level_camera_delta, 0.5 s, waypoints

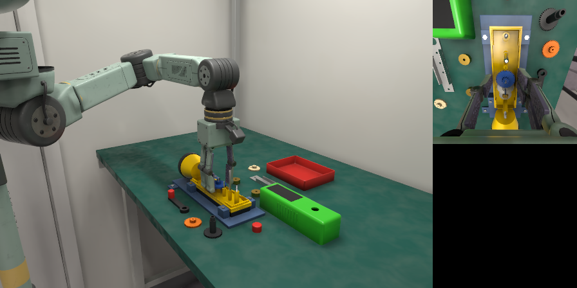R 1 318 699, -1 100 1, -84 0 -54, 48. Base. Camera 376, 0 31 95, 100 2 0

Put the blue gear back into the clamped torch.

R500498499505500503477 B500500500
